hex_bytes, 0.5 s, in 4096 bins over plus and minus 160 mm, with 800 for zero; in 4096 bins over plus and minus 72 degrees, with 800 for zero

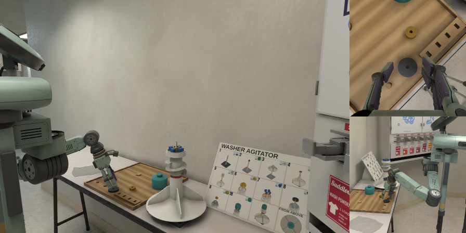R -311 505 1111, 38 93 4, 11 0 -99, 65. Base. Camera 1305, 0 16 99, 100 0 0

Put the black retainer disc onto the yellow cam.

7AB7FF8CD80080080074E800800800
